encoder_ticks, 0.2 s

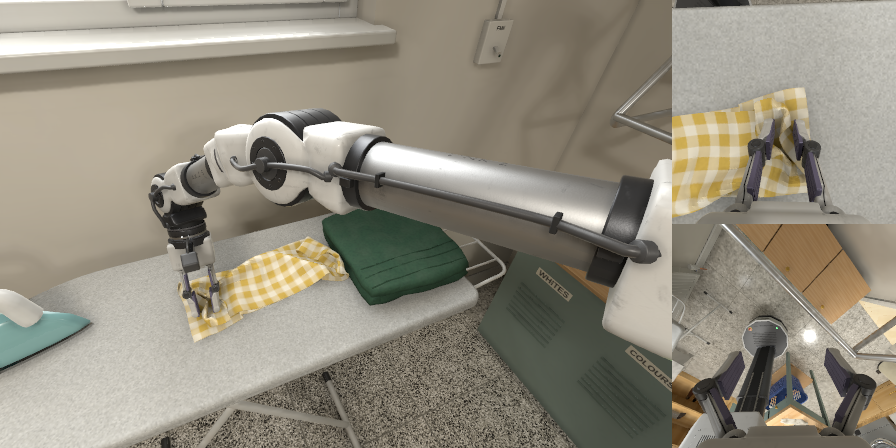R joints 154 0 88 0 -66 0, 563 -247 1330, 0 0 -100, 0 -100 0, 96. L joints 78 70 33 -1 -74 -31, 185 805 903, -32 -27 -91, -64 77 0, 24. Torso joints 810. Camera -124 451 1461, 72 24 -64, 35 -94 4
3802,2051,3047,2046,1294,2047,96,2933,2844,2425,2034,1205,1694,24,810

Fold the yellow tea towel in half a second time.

3801,2051,3046,2046,1293,2048,96,2936,2844,2427,2031,1205,1694,24,810
